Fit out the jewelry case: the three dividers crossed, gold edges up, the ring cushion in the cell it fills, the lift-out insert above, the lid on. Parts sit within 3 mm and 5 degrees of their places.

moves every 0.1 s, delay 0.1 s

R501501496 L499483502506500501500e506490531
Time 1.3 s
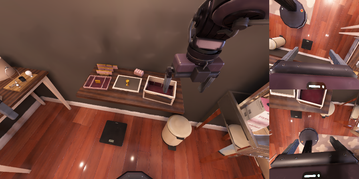C549 R540577311503600504600497499110e597501251 L380593294503600493400503501110e385507214 E500547

R496495494e479495523 L492471504e514478528
R499489495e480488523 L497470503e506480529
R499482495e480481523 L499466502507499501500e502477530
R498477495e480477523 L498460503e503473529
R498477495e480477523 L498459503e503473529
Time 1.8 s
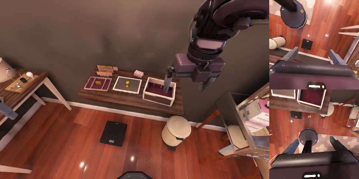C549 R539575310502600503600498500110e597502250 L379591294502600493400502501110e386507213 E500547

R499481496e480479524 L498463503507500501500e502475530
R499488496499500501500e481484525 L498470503e501480530
Le501488530
hold
hold
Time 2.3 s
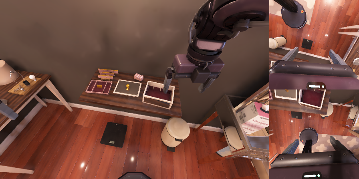C549 R539576310502600503600498499110e597501250 L379592294502600494400502501110e386506213 E500547

hold
hold
B504503494
B510507482
L498482505 B518512468
B526517456
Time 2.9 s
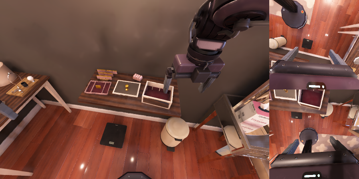C549 R539576310502600503600498500110e597501252 L379591294502600494400502501110e386506215 E500547

R499501500 L497487505 B533521446
L497489502 B538524437
R499500497 L499489500504500500500 B542526431
L500486499 B544528427
B545528426
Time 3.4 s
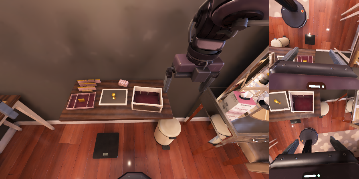C549 R539576310502600502600498500110e597501250 L379592294502600494400502501110e385506219 E500547

B544526427
L499481503 B541525432
L500480503508499501500 B536523439
B531520448
R499499491 L498479501 B525516459
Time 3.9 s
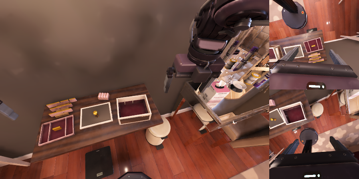C550 R539576310502600502600498499110e598501249 L380592293503600492400503501110e386506212 E500547

L501478504508500502500 B516511473
L506483508 B506504487
R514504506 L512491507502500501500
R517504504 L517501501497501500500
R512502502 L513507498496501500500
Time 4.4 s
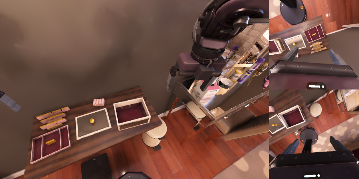C549 R545576314502600502600498500110e608503256 L385588300502600500400502500110e396505219 E500547

R504500501 L505509497496500499500
R498499499501500499500 L498510496
L496507495499500499500
hold
hold
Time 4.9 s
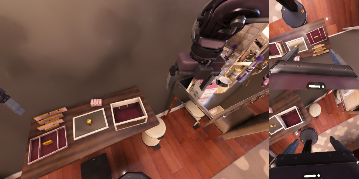C549 R543576315502600502600498500110e603503256 L384592299502600494400502501110e391505222 E500547

hold
hold
R504503500 L505499499
R501502498500500500500 L501501498
L496501496501500500500
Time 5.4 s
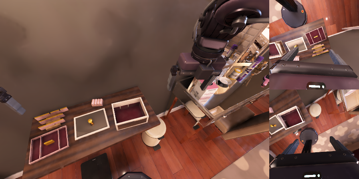C549 R544577315501600503600499500110e604503257 L385592299502600494400502501110e392505223 E500547

R501499497 L493501494503500499500
L491501493504500499500
L490502493504500499500
L488503493504500499500
L486505493504501500500e488513513
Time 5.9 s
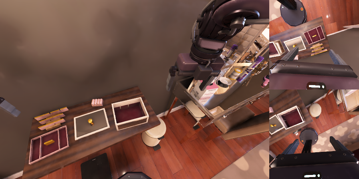C549 R544577315502600503600498500110e604503257 L380593298503600499400503501110e391507219 E500547

L485507492505501500500e485517511
L484510491505501499500e484519509
L484513490505502499500e483520510
L485517491506503499500e481524510
L487520493506504499500e480528511
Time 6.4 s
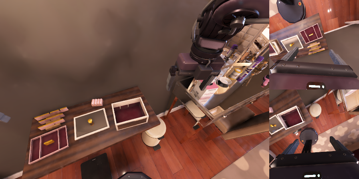C549 R544577315502600503600498500110e604503257 L370598294506600508400505503110e387515210 E500547

L490523494505506499500e479532514
L493525497505507500500e478535516
L496527500505507500500e478538518
L500529503505508500500e478540522
L503530506504510500500e479540524
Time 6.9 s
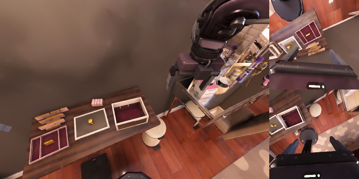C549 R544577315502600503600498500110e604503257 L365611293509598516401507513110e381529205 E500547

L506530509504512501500e480541529
L509529512504513502500e482540531
L511526516504513503500e484537534
L513524517503514504500e486533537
L513521519503515505500e488528540
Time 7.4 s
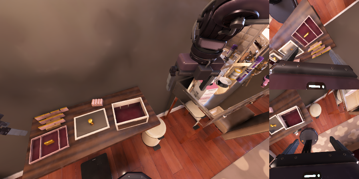C549 R544577315502600503600498500110e605503257 L367629300513597521407505536110e376545208 E500547

L513518520503515505500e490524541
L512514520503515506500e492520542
L511512519502515507500e494516543
Re474492520 L510508520502515508500e495512542
L508505519502515508500e497508542
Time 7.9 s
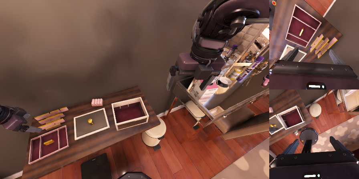C549 R544576315502600503600498500110e604503257 L373638311509597523421493561110e373554218 E500547

L505501518502514509500e498503540
L504502515501512509500
L503499514501511508500
L501497512501510508500
L499496510501508508500e501498532
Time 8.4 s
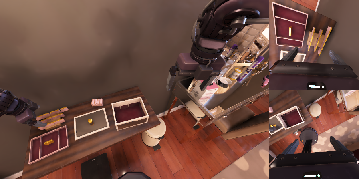C549 R544576315502600503600498500110e604503256 L375640322499597524442480579110e372556228 E500547

L499496508500507507500e501498530
L499496507500506506500e502500528
Re475494520 L500496505500505505500e502497526
L500496503500503503500e502497524
L499495502501502503500e502495523
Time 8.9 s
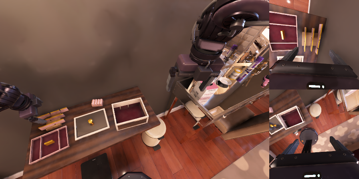C549 R544577315502600503600498500110e605503257 L374639327491596525456473585110e372557233 E500547

L500498499500501501500
hold
hold
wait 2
L504500497
L505500496
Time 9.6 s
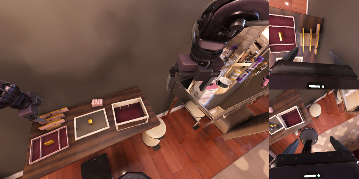C549 R544577315502600503600498500110e605503257 L373638328489596526458472586110e372556234 E500547

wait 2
L503500497
hold
L503500497500500500460
R505500497 L502501498500500500460
R507500497 L501503500500500500460
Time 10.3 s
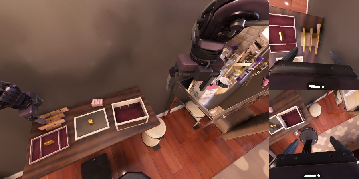C549 R544577315502600503600498500110e605503257 L373638328489596526458471586110e372556233 E500547

R512500496 L500505503
R516500495e481493511 L499508505
R519500495e480489506 L499512507499499500460e505492533
R520499495e481489507 L498514507499499500460
R521499495 L496516508500500500460
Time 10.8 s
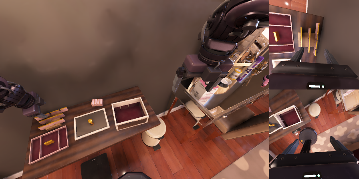C549 R550577314502600503600498500110e607503252 L372642332488596526458472586066e372555238 E500547

R522500494 L497522506500500500467
R522499494e485491509 L498524507
R522500494e481486507 L498524506
R521500495e481486509 L498524505
R519499495 L498523504
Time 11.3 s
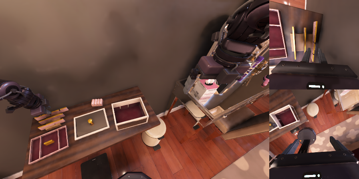C549 R559577312501600503600499501110e611504245 L369654338488596526458472586026e374554246 E500547

R516499495e481490519 L499520502e511511533
R512499496e481489519 L500516499e510513528
L501514496e510510526
L501511496e510508526
L501508497e510507525
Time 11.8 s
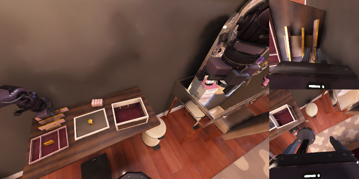C549 R564577311502600503600498500110e613505242 L368664340488596526458471586026e376558252 E500547

L502505496e509508524
L502501495497500499500
R505499498 L503499493494500497500
L505499490492499496500
L506500488490499496500
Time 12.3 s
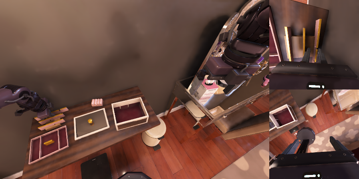C549 R564577311502600503600498501110e613505242 L369666339491597521458478588026e376558254 E500547

L507500488490500496500
L508500489491501496500
L507501491494501497500
L507501493
hold
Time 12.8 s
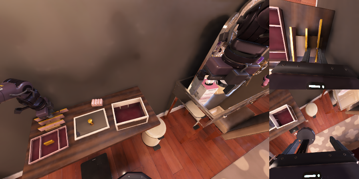C549 R564577311502600502600498501110e612505242 L370666336497600508457492590026e379557260 E500547

hold
hold
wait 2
R507500497
R508499496
R507499496
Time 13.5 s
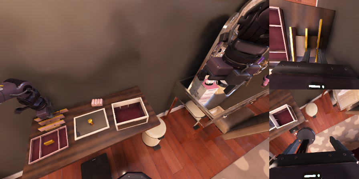C549 R564577311502600502600498501110e613505242 L370666335497600507457492590026e379557260 E500547

hold
hold
L506501495499501500474
hold
hold
L505500495
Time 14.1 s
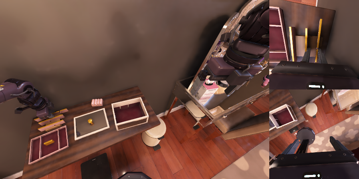C549 R565577310502600502600498501110e613505241 L370666335496600507457492590026e379557260 E500547

hold
hold
hold
L506497495
L505493495
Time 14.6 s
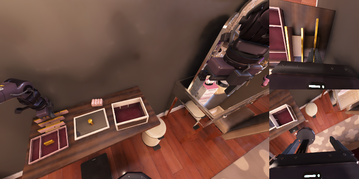C549 R565577310502600502600498501110e613505241 L370666335497600507457492590004e379557260 E500547

L505484496
L505475496
L507466495499502499500
L509461494499505499500
L514461494499513500500
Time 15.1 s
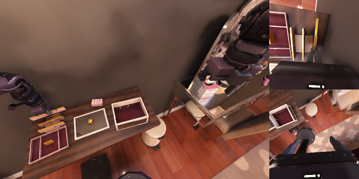C549 R565577310502600502600498501110e613505241 L370655335497600507457492590004e377554257 E500547

L520466494498522501500
L525474494497529502500
L531483493497533502500e509491521
L536492493498535502500e509492521
L540497493498535502500e510494523
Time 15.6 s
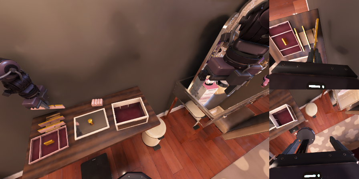C549 R565577311502600502600498501110e613505241 L379638334497600507499493600004e376550254 E500547

L546501492498534502500
L552501492498534501500
L558501493497534501500
L563500495497534501500
L565500497498534501500e523491539
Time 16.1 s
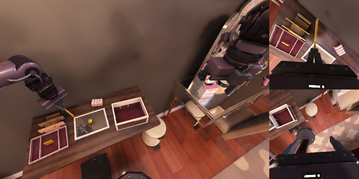C549 R565577311502600503600498501110e613505241 L404638332497600506561497579004e379547260 E500547

L564501498498534501500
L563500499498534500500
L563500500498534500500
L562500502498534500500
L562500504498534500500e541496537
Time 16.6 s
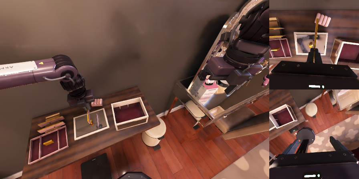C549 R564576310502600502600498500110e612505241 L438637331498600504597501525004e392542277 E500547

L560500505498534500500
L557500506499534500500
L552501506499534500500
L546502507499534500500
L540505506499535500500
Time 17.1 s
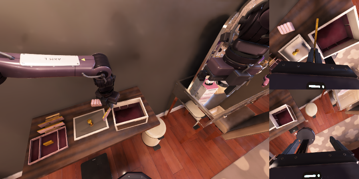C549 R564577310502600503600498500110e611505240 L468638335499600501592502460004e414539293 E500547

L533507505499535500500
L527508504499534500500e530503509
L523508503499533499500e527503507
L517507502500528499500
L512507501500522500500
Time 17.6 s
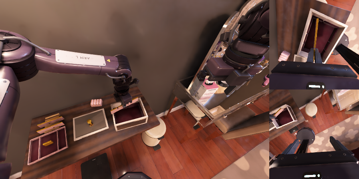C549 R563577309502600503600498500110e611505240 L484642339499600500548500412004e431537298 E500547

L507506500500513500500
L504504498500505500500
hold
hold
L501501497
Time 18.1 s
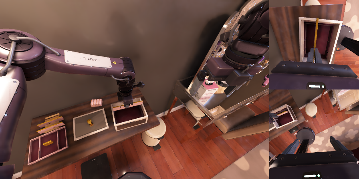C549 R563577309502600503600498500110e611505240 L488644340499600500528500404004e435537299 E500547

L501502496
L500502496499500499500
L500504496
L501505497
L502506497
L502506498
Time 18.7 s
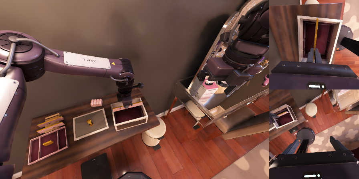C549 R563577309502600503600498500110e611505240 L487645339500600499528499404004e435538299 E500547

L502506498
L501506498
L501506497
L501506497
L501506497
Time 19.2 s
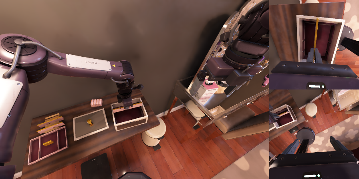C549 R563577309502600503600498500110e611505240 L487648339501600500528499404004e435540300 E500547

L502505497
L502505497
L501506497
L501507498
L501506498
